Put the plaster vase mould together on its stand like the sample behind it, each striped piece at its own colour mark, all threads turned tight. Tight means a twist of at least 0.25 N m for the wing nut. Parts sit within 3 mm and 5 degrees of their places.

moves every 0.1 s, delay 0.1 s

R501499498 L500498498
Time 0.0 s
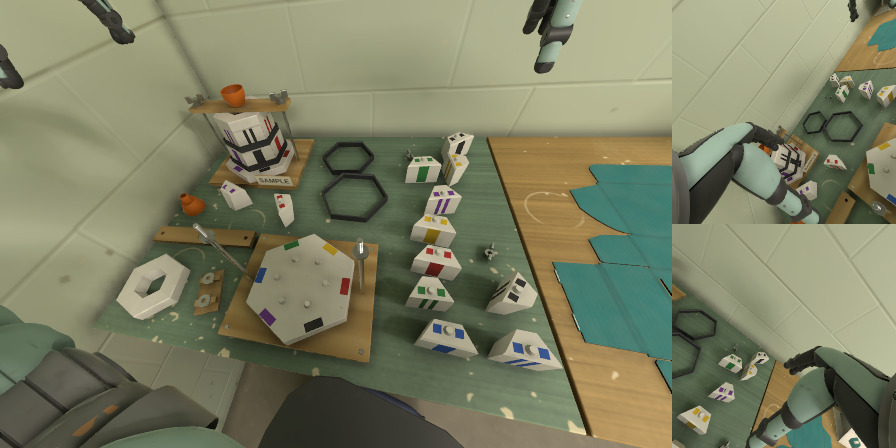C554 R547522310500600500540500592081t513490603i518589604m503590605e590492236 L442510305500600500460500408081t513510603i518411604m503410605e382519273 E524538

hold
L499500501
R500498499 L498503504500499499500
L496506508499499498500
L494509512499499498500
L493513516498498497500e496513503
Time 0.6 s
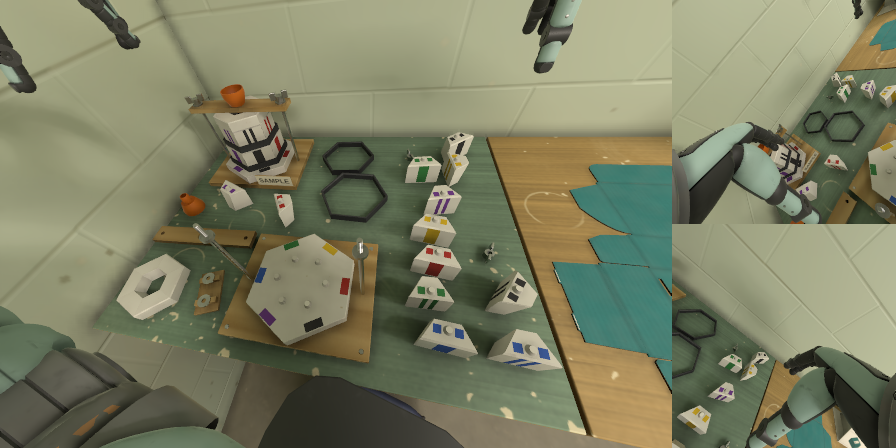C554 R547522310500600500540500592081t513490603i518589604m503590605e590492236 L440512307502600499461500408081t513510603i518411604m503410605e381521273 E524538

L494517520498499496500e496519507
L496521523498501496500e497521508
L500526525498502496500e499522510
L505529527498503496500e501524513
L512531528498506497500e505524518
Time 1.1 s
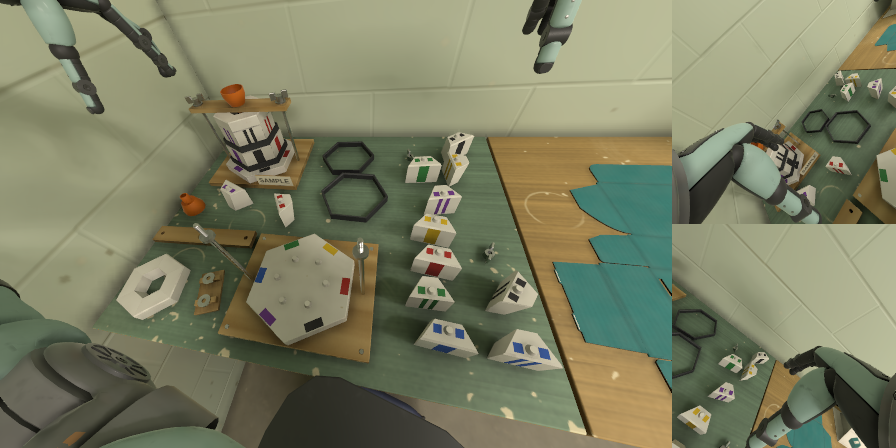C554 R547522310500600500540500592081t513490603i518589604m503590605e590492236 L438522318508600495461498408081t513510603i518411604m503410605e379531276 E524538

L519534528499508498500e508523520
L527534526500510498500e511522523
L534533523501511499500e517522525
L539530520503513500500
L542528515504514502500e521516526
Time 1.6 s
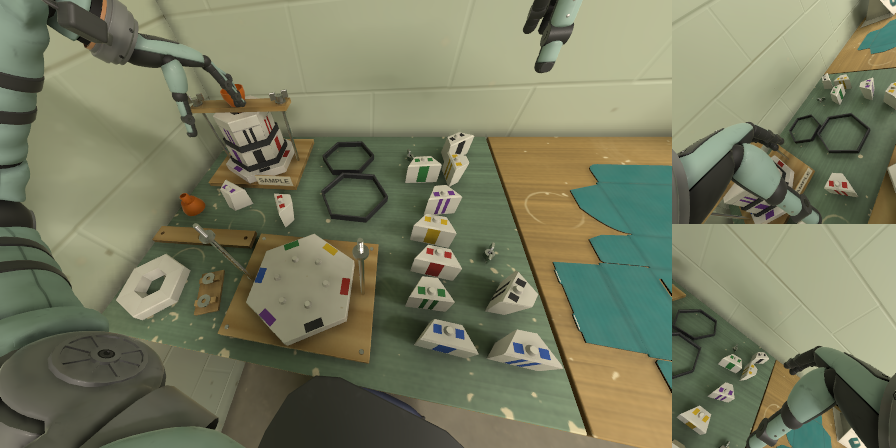C554 R547521310500600500540500592081t513490603i518589604m503590605e590492236 L451542335511599490446497416081t513510603i518411604m503410605e384542287 E524538

L544524510504514502500e521509523
L542520506504513502500e523506522
L538517503505512503500e522505520
L533514501505511503500e519503516
L526510500504509502500e516502513
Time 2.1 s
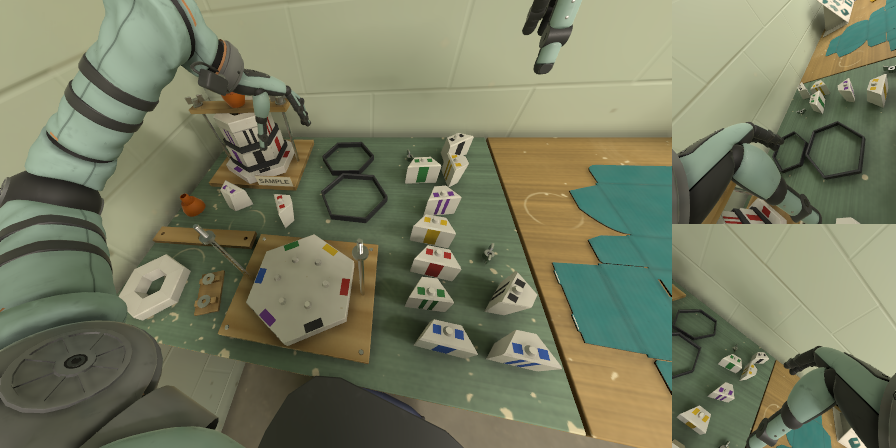C554 R547522310500600500540500592081t513490603i518589604m503590605e590492236 L473556341503600495426499433081t513510603i518411604m503410605e396547299 E524538

L518505499503506501500e512501509
L510503498502504501500e507501505
L504499498
hold
hold
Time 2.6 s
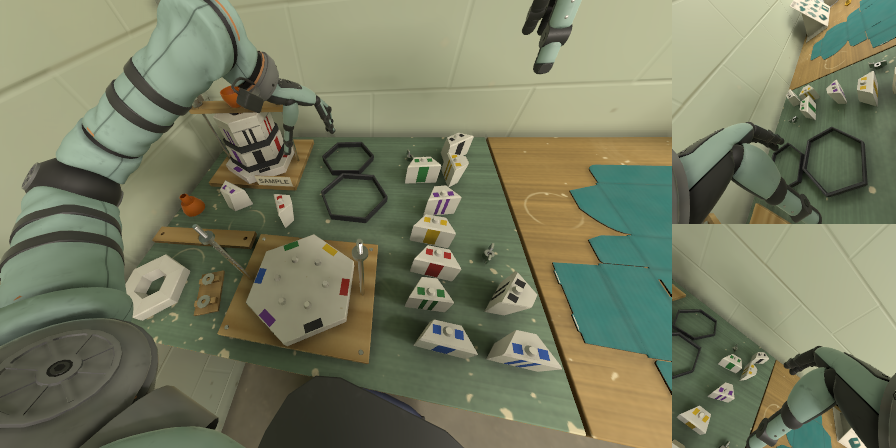C554 R547522310500600500540500592081t513490603i518589604m503590605e590492236 L482560341500600500419500441081t513510603i518411604m503410605e401546303 E524538

hold
hold
hold
L500497498
L501496497
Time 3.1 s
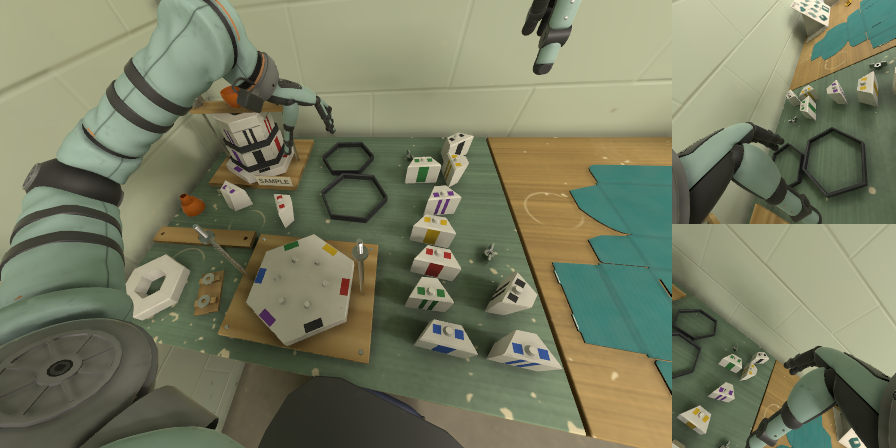C554 R547522310500600500540500592081t513490603i518589604m503590605e590492236 L482560341500600500419500441081t513510603i518411604m503410605e401546303 E524538

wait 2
L500499499
R501499499
R501500498 L500499499
Re501498501 Le501500499
R501499499e501495501 Le501498498
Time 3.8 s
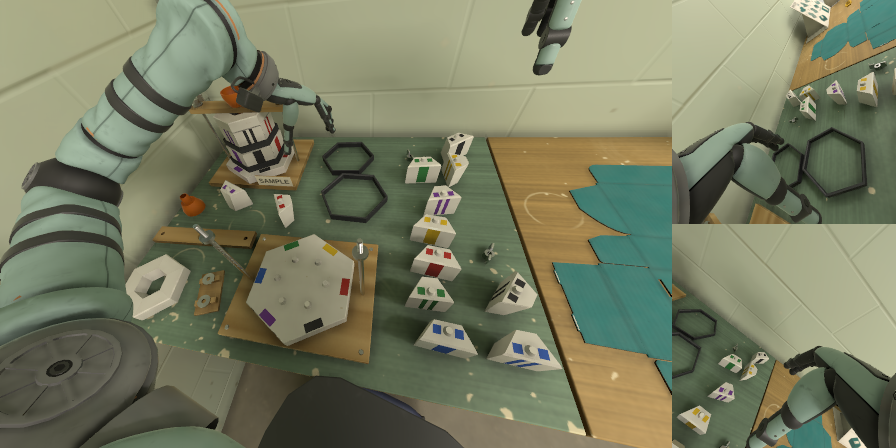C554 R547522310500600500540500592081t513490603i518589604m503590605e590492236 L482560341500600500419500441081t513510603i518411604m503410605e401546303 E524538

Re500494501 Le501496497
Re501495501 L500501498e501497497
Re501493501 Le502496496
R501500499e501491501 Le502495495
Re500490500 Le502494495
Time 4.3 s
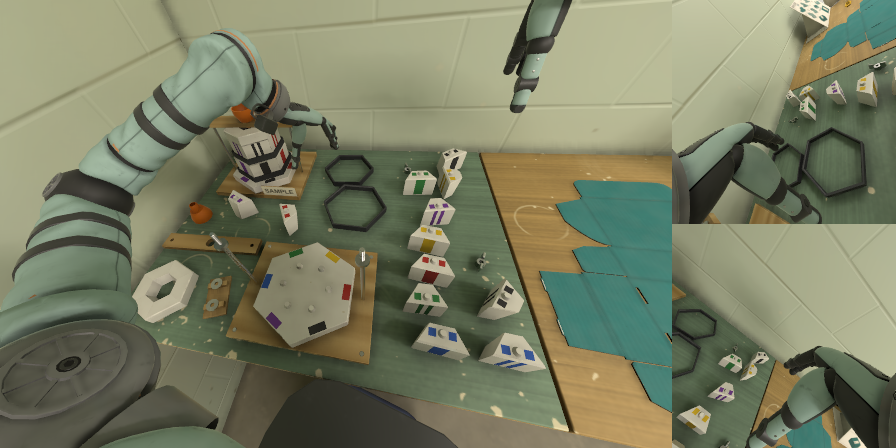C552 R549531314500600500540500592081t513490603i518589604m503590605e592496239 L484569345500600500419500441081t513510603i518411604m503410605e402552305 E524538

Re500490500 Le502494495
Re500490501 Le503494494
Re500489501 L501499499e503493493
Re499488500 Le503493493
Re499489500 Le503493493
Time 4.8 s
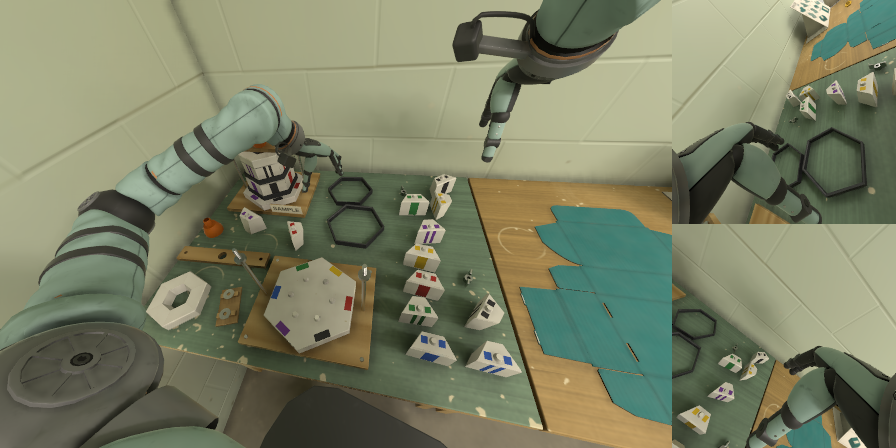C549 R552545321500600500541500591081t513490603i518589604m503590605e595504245 L488583353500600500419500442081t513510603i518411604m503410605e406562309 E524538

Re499490501 Le503492493
Re499490501 Le503492493
Re499490501 Le503493493
Re499490501 Le503492493
Re498490501 Le504491493
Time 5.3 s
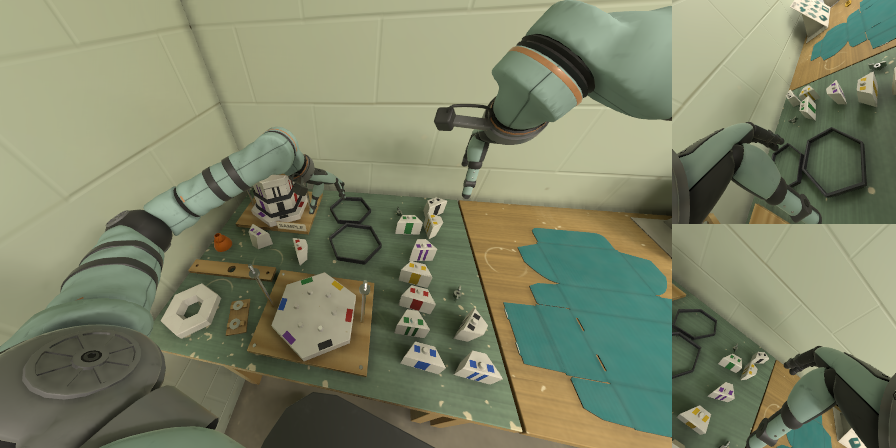C546 R556560328500600500541500591081t513490603i518589604m503590605e598511251 L491598359500600499419500442081t513510603i518411604m503410605e410571312 E524538

R500498498e498490501 L500498498e504492493
Re499492501 Le504492494
Re499494501 Le504493495
Re499495501 Le503495496
Re499496501 L501498499e503496497
